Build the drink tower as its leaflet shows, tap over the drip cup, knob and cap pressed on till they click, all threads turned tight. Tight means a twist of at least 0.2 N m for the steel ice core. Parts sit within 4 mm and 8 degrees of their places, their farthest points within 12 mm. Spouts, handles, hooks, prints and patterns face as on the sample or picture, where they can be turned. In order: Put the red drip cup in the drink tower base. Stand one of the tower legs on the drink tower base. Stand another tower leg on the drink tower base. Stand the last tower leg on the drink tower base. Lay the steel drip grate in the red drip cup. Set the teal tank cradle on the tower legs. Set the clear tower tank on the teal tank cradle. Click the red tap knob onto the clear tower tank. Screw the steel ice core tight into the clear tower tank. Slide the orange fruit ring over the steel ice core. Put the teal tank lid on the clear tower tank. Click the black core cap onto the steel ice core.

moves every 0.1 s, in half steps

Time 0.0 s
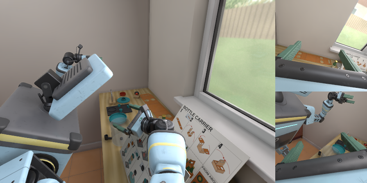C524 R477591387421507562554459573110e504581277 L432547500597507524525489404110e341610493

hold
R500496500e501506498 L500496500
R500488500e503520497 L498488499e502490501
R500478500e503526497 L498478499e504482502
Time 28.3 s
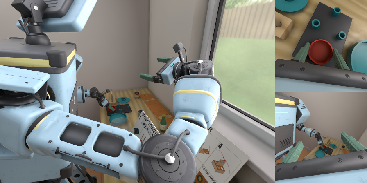C524 R508537395431506572564459565110e508560294 L439655511553581527547499412063e341602464

L491504509
L491506510
L495504509
L497502503
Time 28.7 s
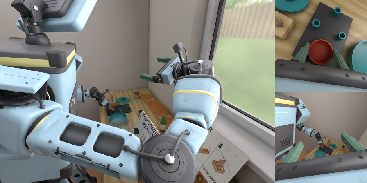C524 R508537395431506572564459565110e508560294 L438655512553581527547499412063e341601464

L499498503
L500498500501502502500
L500502500
L500504500
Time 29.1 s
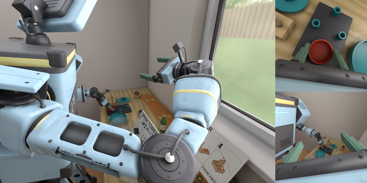C524 R508537395431507572563459565110e508560294 L438656512552581527546500411063e341601465

L500506500
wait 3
L500504500
L501504502
hold
L500504504
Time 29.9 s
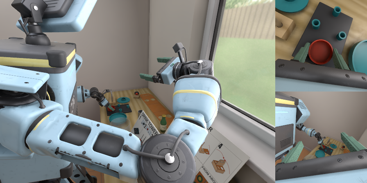C524 R508537395431506572564459565110e508560294 L438656512552581527546500411063e341601465

L503504507
hold
L504504509
hold
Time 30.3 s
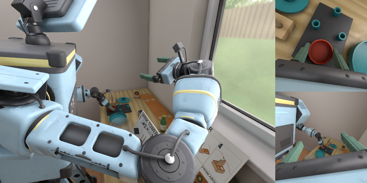C524 R508537395431506572564459565110e508560294 L439656513552581527546500411063e341601465

hold
L502504504
L501504502499498498500
L500504500
L499504498
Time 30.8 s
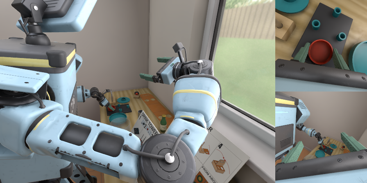C524 R508537395431506572564459565110e508560294 L439656513552581527546499411063e341601465

L498504496500500500500
L498504496500502500500
hold
L499504498498502501500
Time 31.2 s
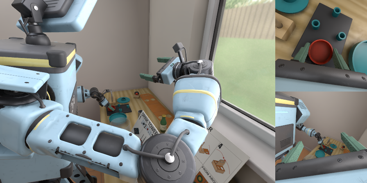C524 R508537395431506572564459565110e508560294 L439656512553580527546500411063e341601464

L502504499
L504504498
L504504500
L506504499
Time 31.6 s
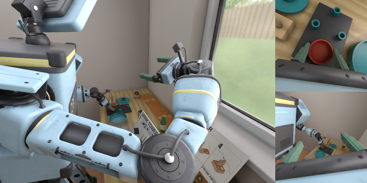C524 R508537395431506572564459565110e508560294 L439656512552581527546500411063e341601465

L510504498
L510504498
L510502498
hold
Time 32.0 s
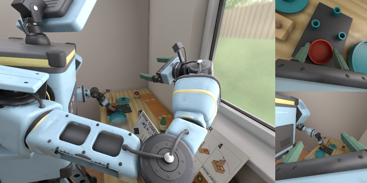C524 R508537395431507572563459565110e508560294 L439656512552581527546500411063e341602465

L505502498
L502502499499500498500
L500504500
L497504499499498498500
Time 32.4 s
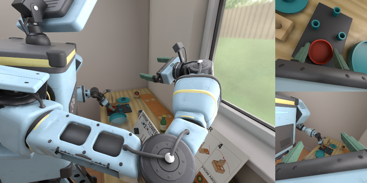C524 R508537395431507572564459565110e508560294 L439656512552581527546500411063e341602465

hold
L497504499
hold
hold
L497504499499502503500
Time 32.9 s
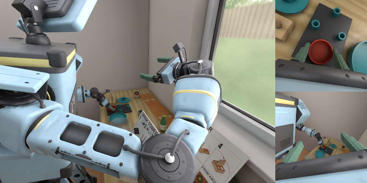C524 R508537395431506572564459565110e508560294 L439656512553580527546500411063e341602464

L499504498
L500506496498500501500
hold
L501504493
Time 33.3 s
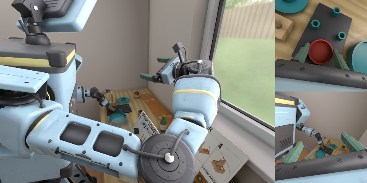C524 R508537395431506572564459565110e508560294 L439656512553580527546500411063e341602464

L503504492
L504504489
L503504488
L502504490
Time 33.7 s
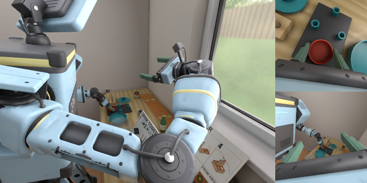C524 R508537395431507572564459565110e508560294 L439656511553581527546500411063e341602464

L500504496
L499504498498500501500
L498504501
L498504501498498501500
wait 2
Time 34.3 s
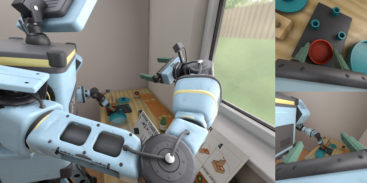C524 R508537395431506572564459565110e508560294 L439656511552581527547500411063e341602464

hold
L497506499
L495506498
L494504496
hold
L493506494
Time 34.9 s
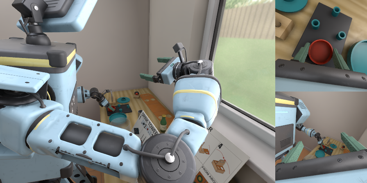C524 R508537395431506572564459565110e508560294 L439656511553580528547500412063e341602463

L492506492
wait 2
L496506495
L497506497
L497506499
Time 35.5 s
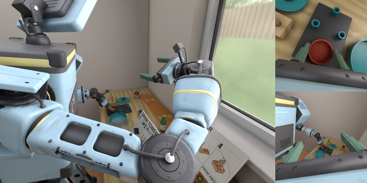C524 R508537395431506572564459565110e508560294 L439656511553580528547500412063e341602463

L500506500
L500506500498498501500
L501504502
L501506502498498501500
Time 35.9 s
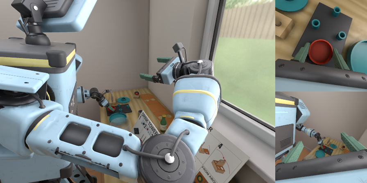C524 R508537395431506572564459565110e508560294 L439656511552581528548500412063e341603463

hold
L498504501
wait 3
L498508501
L498512501
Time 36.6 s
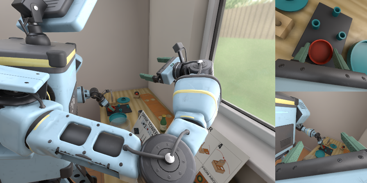C524 R508537395431506572564459565110e508560294 L439656511552581528548500412063e341603462

L498516501
L498522501499500503500
L498526501
L499502503498500501500
